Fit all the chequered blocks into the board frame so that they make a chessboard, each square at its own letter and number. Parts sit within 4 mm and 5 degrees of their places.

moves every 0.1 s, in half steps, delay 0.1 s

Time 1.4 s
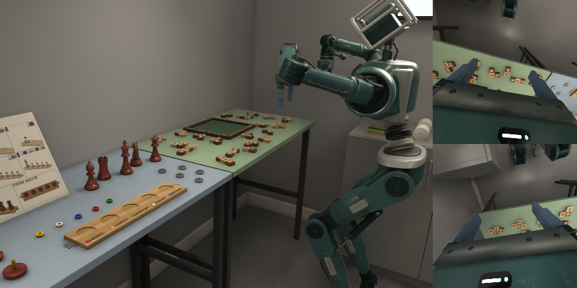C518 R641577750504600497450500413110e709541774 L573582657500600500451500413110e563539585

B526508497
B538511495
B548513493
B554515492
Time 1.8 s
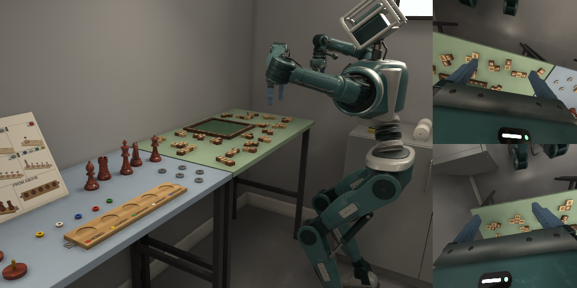C518 R630577754504600497449500414110e700541776 L560582662500600500450500414110e553539588

B558517492
B559517492
B557516493
B551514493
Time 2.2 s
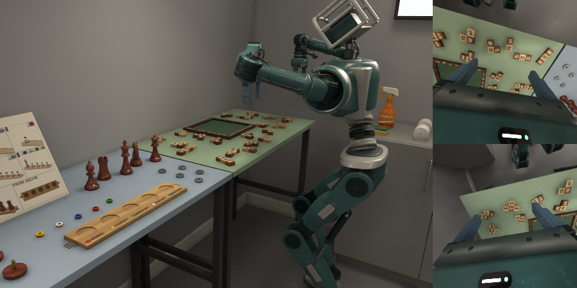C518 R606577762504600497447500415110e678541782 L535582671500600500447500415110e526539598

B543512494
B532509495
B521506497
hold
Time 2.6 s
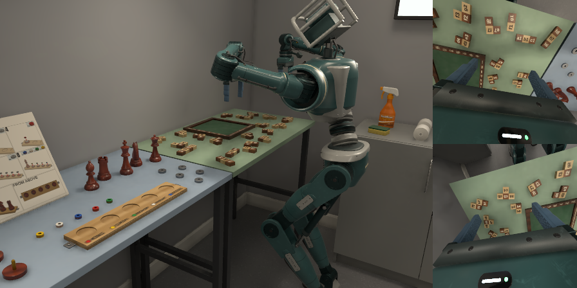C518 R591577767504600497446500416110e661541787 L518583678500600500446500416110e506539605

hold
hold
hold
hold
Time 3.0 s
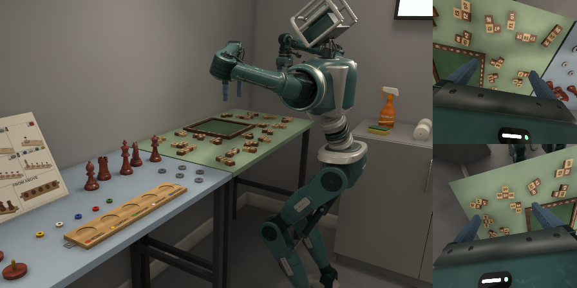C518 R591577767504600497446500416110e659541787 L518582678500600500446500416110e504539606

hold
hold
R485498511 L485484509
R465496522 L465470522
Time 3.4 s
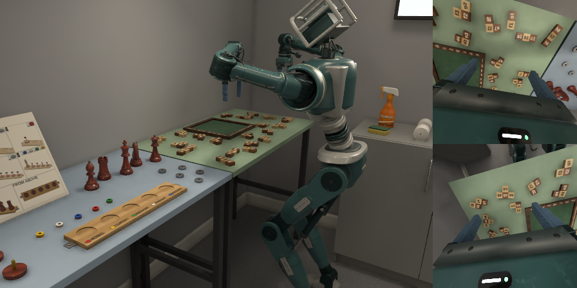C518 R590577768504600497446500416110e659541787 L517582679500600500446500416110e504539606

R442496539502500501500 L442472539
R424498551503500503500 L425482549
R413500557e435476501 L415492553
R411500558503500503500e427476498 L413498552
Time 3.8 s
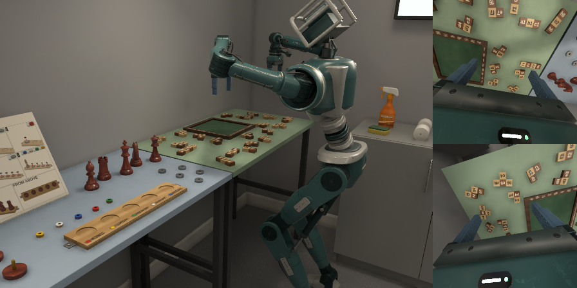C518 R576576777503600498446499416110e650538788 L504577687501600500446500416110e503538613

R410498560e424482494 L419500548501502503500
R412500559503500503500e423488492 L432502543
R421500554505500504500e428492489 L453502530
R431500545e436496488 L473502517
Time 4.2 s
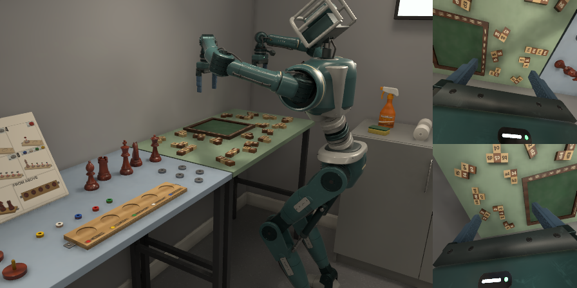C518 R557576789501600499446500416110e633534787 L488576697501600500445500416110e503538625

R455500531e454498490 L489504506
R475500518501500503500 L497504503
R490502509 L500502500
R495504502
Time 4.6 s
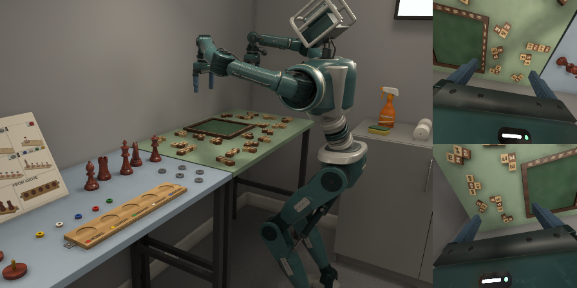C518 R549577795500600499446500416110e622533785 L485577699500600500445500416110e504539628

hold
R500502500
hold
hold
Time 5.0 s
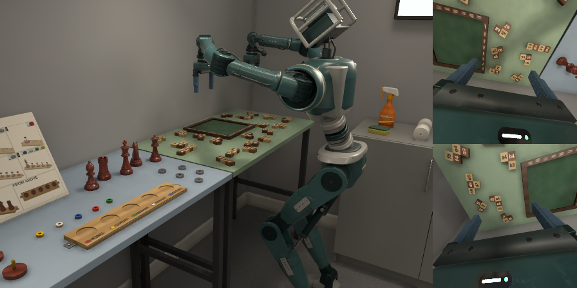C518 R548577795500600500446500416110e622533785 L485577699500600500445500416110e504539628

R503520488500510500463 L504504480500492500500
R505542472500520500500 L509508454500484500500
R507568453500532500500 L516510422500476500500
R509588438502544501500 L521512398500470500500e501504394
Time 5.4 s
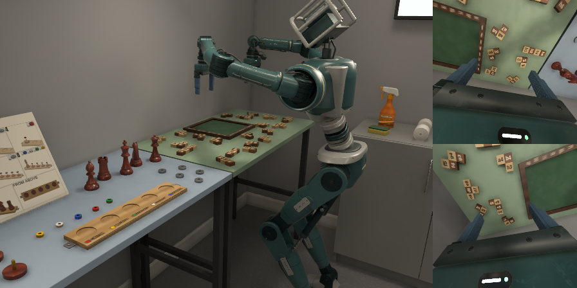C518 R549583791500600500437500422093e623535786 L487578692500600500452500412110e503539623

R512598429502550501500 L523514384500464500500
R513598427500552500500 L524516380498462499500
R513598427499552502500e494520504 L524514380499462497500
R513598427499550502500 L523514377499462497500
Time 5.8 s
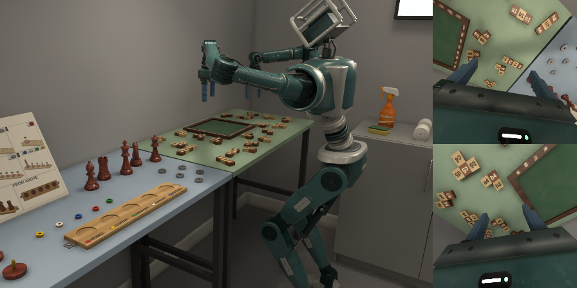C518 R551604776500600501413501450073e625540788 L492581667499600500477500403110e505542599

R511586433500546500500 L523516377498462499500
R508572445498540499500 L523516377498462499500
R507550464497528501500 L523514379501462498500
R505528478499516502500 L523514377501460498500
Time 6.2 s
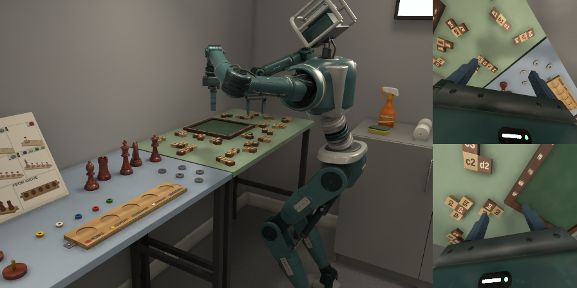C518 R554622763500600501402501480073e621544788 L497585641500600500506500400110e514548574

R502510490 L525514378498462499500
R501504498500502500500 L524514380498462499500
L520514391498466499500
L516512409498472499500
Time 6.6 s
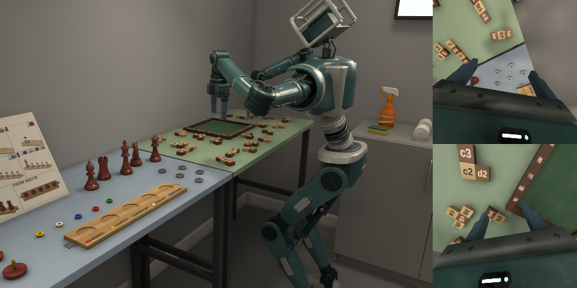C518 R554624761500600501401500485073e621546788 L503588612500600500536500407110e537561552

L511508437498480499500e546530478
L506504466498490499500
L502500486498496499500
hold
